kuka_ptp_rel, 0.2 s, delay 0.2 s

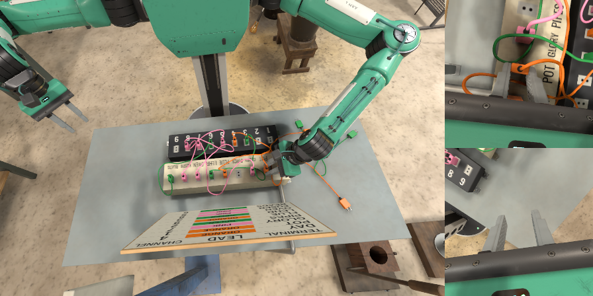R joints 102 89 -89 126 100 -86 -6, 436 -404 324, 18 19 -97, 69 -72 -1, 38. L joints 76 51 -94 99 103 -56 -51, 574 178 111, -3 -51 -86, -100 2 2, 24. Torso joints 690. Camera 818 36 818, -44 -2 -90, 9 99 -7

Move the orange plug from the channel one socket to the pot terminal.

L: PTP_REL {A1 0.05, A2 -0.04, A3 -0.05, A4 -0.02, A5 0.01, A6 -0.09, A7 0.10}
L: GRIP(37.7)
